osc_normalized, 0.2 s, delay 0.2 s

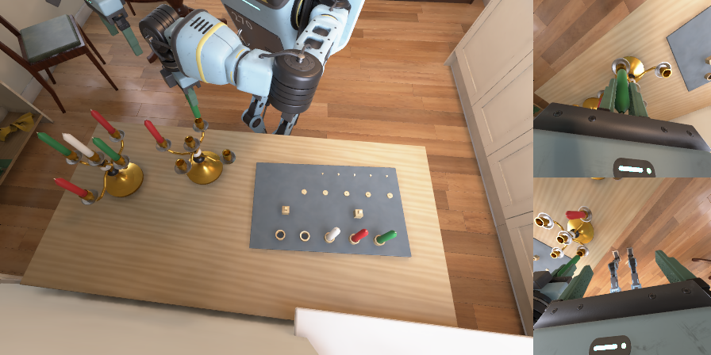R 489 -93 404, 0 0 -100, 0 -100 0, 110. L 453 92 288, 1 1 -100, 16 99 1, 20. Base. Camera 659 614 837, -29 -31 -91, -69 72 -3

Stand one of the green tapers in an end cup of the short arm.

[0.000, 0.000, 0.000, 0.000, 0.000, 0.000, -1.00, 0.009, -0.001, -0.063, 0.000, 0.000, 0.000, 0.72, 0.000, 0.000, 0.000]
